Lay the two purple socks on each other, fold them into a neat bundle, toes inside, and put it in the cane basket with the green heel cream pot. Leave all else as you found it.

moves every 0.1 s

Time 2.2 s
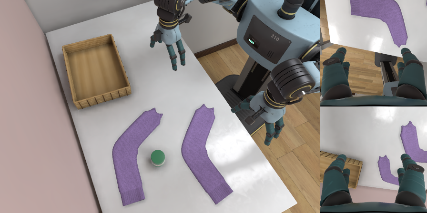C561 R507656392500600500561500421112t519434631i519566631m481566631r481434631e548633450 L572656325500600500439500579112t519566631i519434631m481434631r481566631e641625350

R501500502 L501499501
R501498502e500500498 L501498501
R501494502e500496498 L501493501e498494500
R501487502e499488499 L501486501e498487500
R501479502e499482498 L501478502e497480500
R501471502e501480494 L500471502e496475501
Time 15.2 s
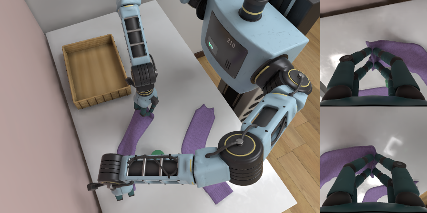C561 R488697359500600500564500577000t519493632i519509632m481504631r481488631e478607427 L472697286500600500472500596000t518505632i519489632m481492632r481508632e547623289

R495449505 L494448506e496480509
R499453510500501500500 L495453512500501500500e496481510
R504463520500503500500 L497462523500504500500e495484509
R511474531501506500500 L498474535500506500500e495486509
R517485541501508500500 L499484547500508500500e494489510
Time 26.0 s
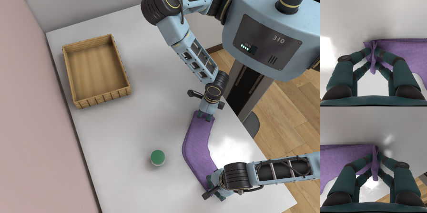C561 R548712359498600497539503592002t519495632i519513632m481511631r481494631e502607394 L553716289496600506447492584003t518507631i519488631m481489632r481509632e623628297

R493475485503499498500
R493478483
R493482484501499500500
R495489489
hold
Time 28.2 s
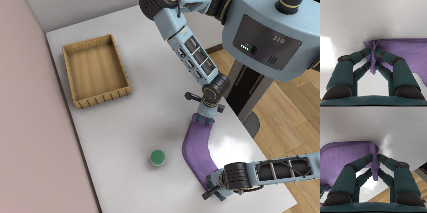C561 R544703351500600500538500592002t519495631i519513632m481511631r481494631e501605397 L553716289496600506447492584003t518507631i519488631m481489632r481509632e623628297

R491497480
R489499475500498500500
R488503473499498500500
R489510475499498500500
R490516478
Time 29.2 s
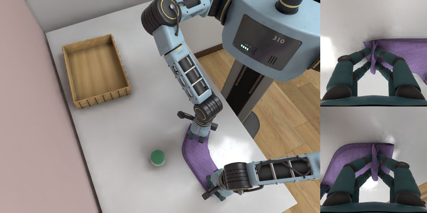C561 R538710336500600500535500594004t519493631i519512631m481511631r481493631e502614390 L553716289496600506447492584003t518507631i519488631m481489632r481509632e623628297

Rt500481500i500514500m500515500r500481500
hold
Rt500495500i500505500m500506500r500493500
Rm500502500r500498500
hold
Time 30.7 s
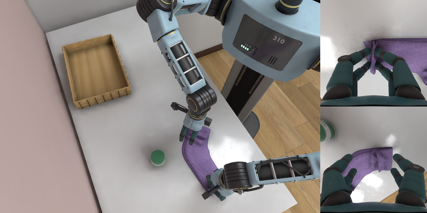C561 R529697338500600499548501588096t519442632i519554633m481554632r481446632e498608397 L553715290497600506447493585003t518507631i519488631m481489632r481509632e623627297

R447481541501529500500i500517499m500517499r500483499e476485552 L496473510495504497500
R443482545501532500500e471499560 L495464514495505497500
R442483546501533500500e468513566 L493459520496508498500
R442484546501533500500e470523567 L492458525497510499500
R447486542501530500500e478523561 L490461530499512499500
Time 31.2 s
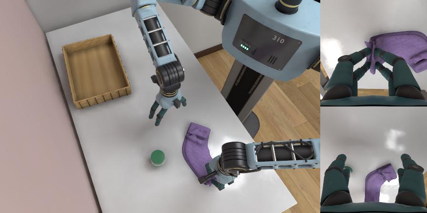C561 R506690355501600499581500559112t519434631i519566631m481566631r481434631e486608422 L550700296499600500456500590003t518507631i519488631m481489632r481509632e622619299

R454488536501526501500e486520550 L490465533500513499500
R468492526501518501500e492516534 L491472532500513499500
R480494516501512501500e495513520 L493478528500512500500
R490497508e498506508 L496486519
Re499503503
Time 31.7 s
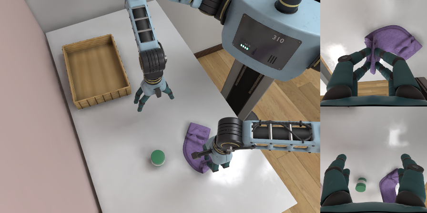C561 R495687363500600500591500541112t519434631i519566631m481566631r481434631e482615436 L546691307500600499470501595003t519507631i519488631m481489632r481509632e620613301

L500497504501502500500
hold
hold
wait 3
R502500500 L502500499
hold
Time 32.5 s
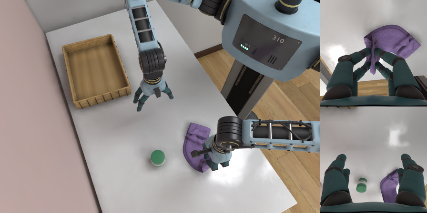C561 R495687363500600500591500540112t519434631i519566631m481566631r481434631e482615437 L546690308500600500471500596003t519507631i519488631m481489632r481509632e619613301

hold
hold
hold
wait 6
L500499506500502500500
L499497512500504500500
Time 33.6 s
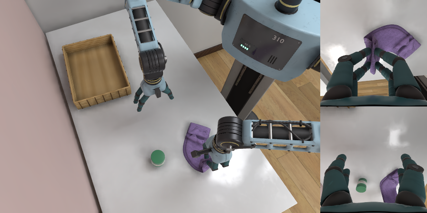C561 R495687363500600500591500540112t519434631i519566631m481566631r481434631e482615436 L546690308500600500472500596003t519507631i519488631m481489632r481509632e619613301

L498494522500509500500
L497491530500513500500
L496490539500516500500
L496491544500518500500
L497495547500519500500
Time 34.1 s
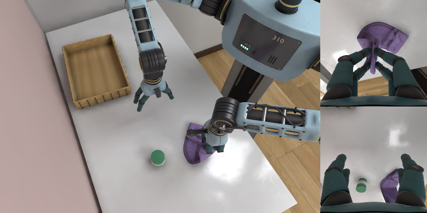C561 R495687363500600500591500540112t519434631i519566631m481566631r481434631e482615436 L544687322500600500491500600003t519507631i519488631m481489632r481508632e616611303

L499499548500520500500
L501504548500520500500e482497510
L503508548501520500500
L505514546501519500500
L506519544501518500500
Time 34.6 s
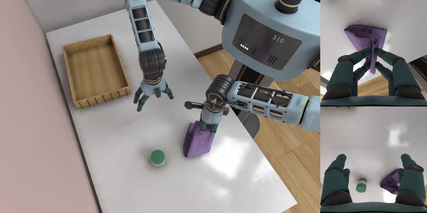C561 R495687363500600500591500540112t519434631i519566631m481566631r481434631e482615436 L544690341500600500518500598003t519507631i519488631m481489632r481508632e609611307

L507525540501516500500
L507529536501515500500
L508534530500512500500
L507537525500510501500e482515508
L506536519500508501500e483516508
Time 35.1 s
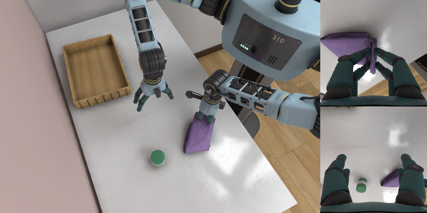C561 R495687363500600500591500540112t519434631i519566631m481566631r481434631e482615436 L546703354500600499536500593003t519507631i519488631m481489632r481508632e601615310

L505532514501506501500r500486493e487514506
L504521508t500498498i500507496m500509495r500493495
Lt500509500i500496499m500496499r500506499
Lt500517501i500488500m500487500r500515500
Lt500517501i500486501m500485500r500517500
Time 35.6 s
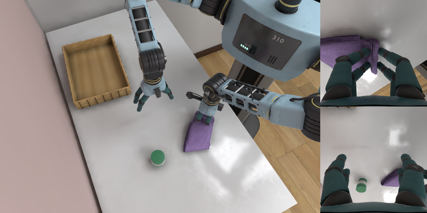C561 R495687363500600500591500540112t519434631i519566631m481566631r481434631e482615436 L547710356500600500540500592020t519518631i519483631m481483631r481516631e598619312

L501500501m500487500
Lt500504500i500495500m500494500r500506500
Lm500498500
L501499500
L502498501
L503496503
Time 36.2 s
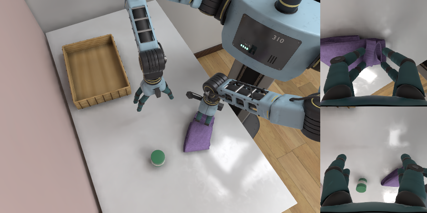C561 R495687363500600500591500540112t519434631i519566631m481566631r481434631e482615436 L547710357500600500540500592034t519525631i519475631m481475631r481525631e597619312

L504492506
L505487509
L505480508
L507475504t500506500i500494500m500495500r500505500
L511471492t500517500i500482500m500483500r500517500
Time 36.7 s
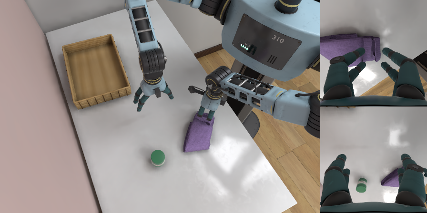C561 R495687363500600500591500540112t519434631i519566631m481566631r481434631e482615436 L548703359500600500540500592039t519528631i519473631m481473631r481527631e599616312

L517471479t500529500i500471500m500471500r500529500
R502499500 L525474463t500535500i500464500m500464500r500536500
R504499498500502500500 L533477451r500528499e554487475
R512501494500506500500 L538479442
R522503488500512500500 L541480438
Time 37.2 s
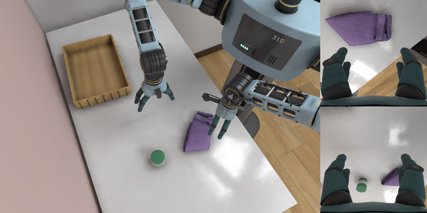C561 R497688362500600500593500537112t519434631i519566631m481566631r481434631e482615436 L559693342499600500540500592112t519566632i519435631m481435632r481565631e616610303

R537507479500519501500 L542481437
R550509471500527501500 L542482437e571501488
R560511465500532500500 L543482436
R565512463500535500500 L543482436
R566513462499536499500 L542482437499500499500
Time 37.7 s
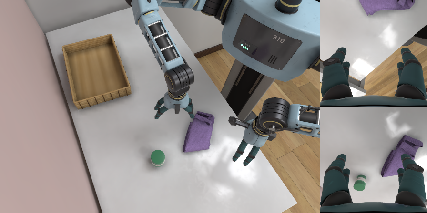C561 R517692350499600501600501499112t519434631i519566631m481566631r481434631e486611417 L576686317499600501540500592112t519566632i519434631m481434631r481566631e646611299

R566513463499535499500e530496438 L541483439
R559511467499532499500e531498445 L537484445
R549509473499527500500 L531487454
R533506482499518500500 L520491470
L511495484
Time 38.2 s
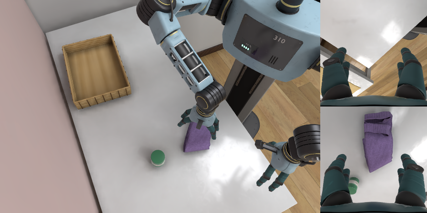C561 R538696338499600501592501462112t519434631i519566631m481566631r481434631e498610397 L589680298499600501540500592112t519566632i519434631m481434631r481566631e665617301

hold
R501500501499501499500
L500499501
hold
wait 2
L499499502
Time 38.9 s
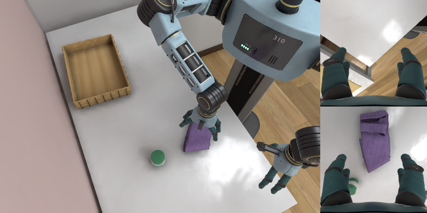C561 R539696338500600500592500460112t519434631i519566631m481566631r481434631e499611396 L589680297500600500540500592112t519566632i519434631m481434631r481566631e666617302

L498499502
R499499502
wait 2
R500500501
hold
R500502500
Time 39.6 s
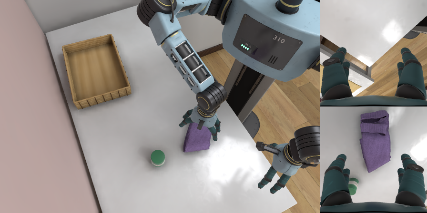C561 R538696338500600500592500460112t519434631i519566631m481566631r481434631e498611396 L589680297500600500540500592112t519566632i519434631m481434631r481566631e665617302

R500505499
R501512497
R502519495
R502526494
R502530494
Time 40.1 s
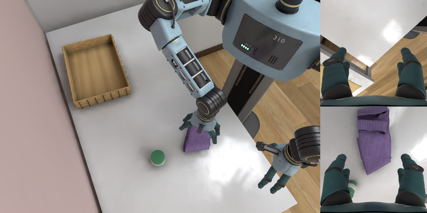C561 R539702336500600500592500460112t519434631i519566631m481566631r481434631e499614393 L589680297500600500540500592112t519566632i519434631m481434631r481566631e665617302

R502530496
R501529498
R500527500
R499523501
R500517502
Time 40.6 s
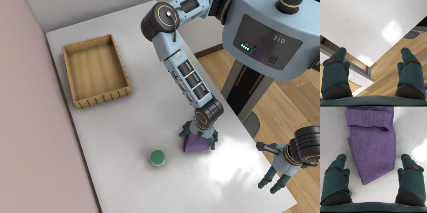C561 R539713335500600500592500460112t519434631i519566631m481566631r481434631e501620389 L589680297500600500540500592112t519566632i519434631m481434631r481566631e665617302

hold
hold
hold
R500500501t500512500i500488500m500488500r500512500
hold
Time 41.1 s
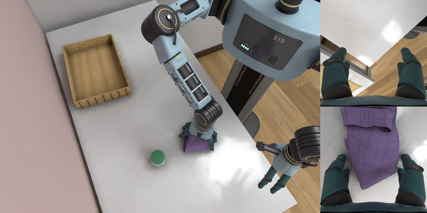C561 R539716335500600500592500460112t519436632i519564632m481564631r481436631e501621389 L589680297500600500540500592112t519566632i519434631m481434631r481566631e665617302

Rt500510500m500489500r500511500
Rt500510499i500490499m500490499r500510499
Rt500510500i500490500m500489500r500511500
Rt500510500i500489500m500489500r500511500
Rt500511500i500489500m500488500r500511500
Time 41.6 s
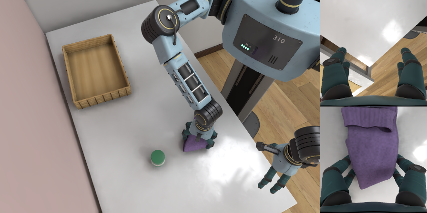C561 R539716335500600500592500460077t519454631i519547631m481547631r481454631e501621389 L589680297500600500540500592112t519566632i519434631m481434631r481566631e665617302

Rt500511500i500489500m500489500r500511500
Rt500511500i500489500m500489500r500511500
Rt500510500i500489500m500489500r500512500
Rt500505500i500495500m500495500r500505500
Rt500505500i500495500m500495500r500505500
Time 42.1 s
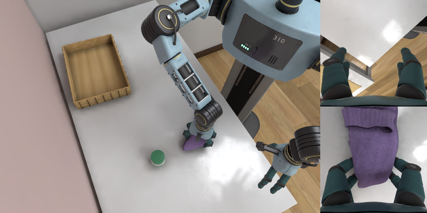C561 R539716335500600500592500460048t519469632i519533632m481532631r481469632e501621389 L589680297500600500540500592112t519566632i519434631m481434631r481566631e665617302

Rt500502499i500497499
Rt500506499i500492499m500492499r500508499
Rt500509498i500486497m500487497r500513497
Rt500509498i500486497m500486497r500514497
Rt500507499i500491498m500491498r500509498
Ri500496500m500497500r500504500
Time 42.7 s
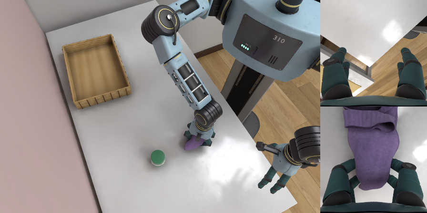C561 R539716335500600500592500460025t519479630i519520629m481519629r481482629e501621389 L589680297500600500540500592112t519566632i519434631m481434631r481566631e665617302

Rt500502501i500500501r500500501
Ri500501501m500501501r500499501
Rm500501501
hold
R500498501r500499501
R500495501i500501501
R500490501m500501500
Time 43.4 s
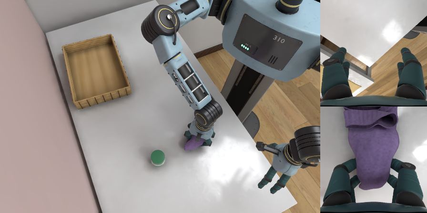C561 R539715335500600500592500460025t519480631i519521630m481520630r481480631e501621389 L589680297500600500540500592112t519566632i519434631m481434631r481566631e665617302

R500483501
R500475501
R500466502
R500457502
R500449501
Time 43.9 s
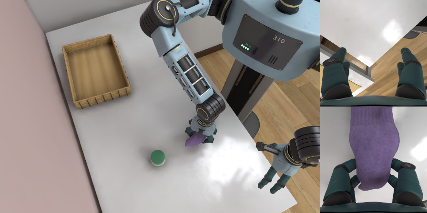C561 R539707335500600500592500460026t519480631i519522631m481521630r481480631e500616391 L589680297500600500540500592112t519566632i519434631m481434631r481566631e665617302

R500443501
R500440501
R500442501
R500449502r500499500
R500461502
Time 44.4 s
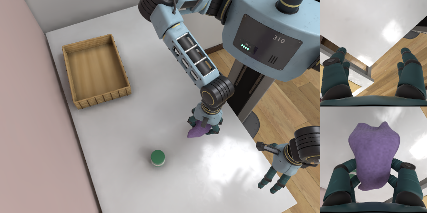C561 R539684335500600499592500460026t519480631i519522631m481521630r481480631e500606397 L589680297500600500540500592112t519566632i519434631m481434631r481566631e665617302

hold
R500489501
R500496501
hold
hold
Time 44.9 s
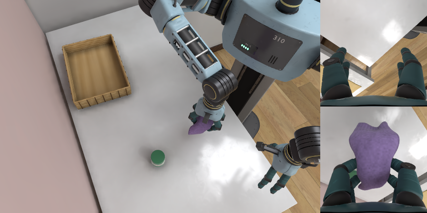C561 R539676335500600500592500460026t519480631i519522631m481521630r481479631e500604398 L589680297500600500540500592112t519566632i519434631m481434631r481566631e665617301

hold
hold
hold
hold
hold
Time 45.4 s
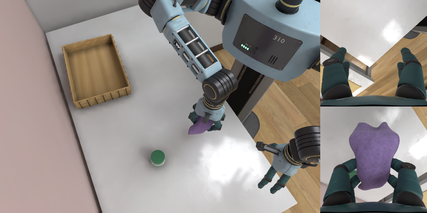C561 R539676335500600500592500460026t519480631i519522631m481521630r481479631e500604398 L589680297500600500540500592112t519566632i519434631m481434631r481566631e665617302

hold
hold
hold
hold
hold
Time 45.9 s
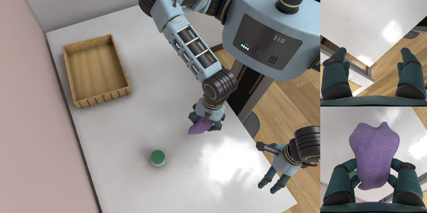C561 R539676335500600500592500460026t519480631i519522631m481521630r481479631e500604398 L589680297500600500540500592112t519566632i519434631m481434631r481566631e665617302

R493500506500499500500
R484500512500497500500
R469500522500494500500
R456500531500491500500 L500499502
R446500538500489500500
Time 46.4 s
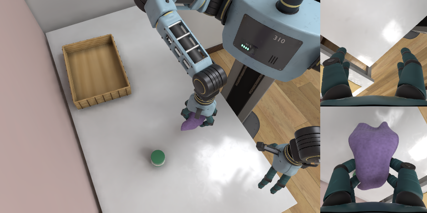C561 R531677340500600500594500465026t519480631i519522631m481521630r481479631e495605406 L589680297500600500540500592112t519566632i519434631m481434631r481566631e665617302

R441500542500487500500e474507555
R438500544501487500500
R437500545501487500500
R437501545501487500500
R437501545501486501500
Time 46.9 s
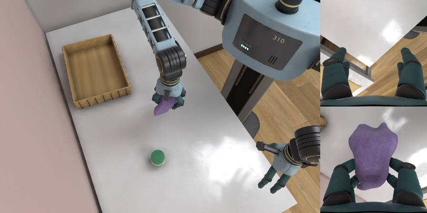C561 R506677356501600500598499482026t519480631i519522631m481521630r481479631e485610429 L589680297500600500540500592112t519566632i519434631m481434631r481566631e665617302

R437501545501486501500
R437501545500487501500
R436500545500487501500e501517546
R436500545501487501500
R436500544501487501500
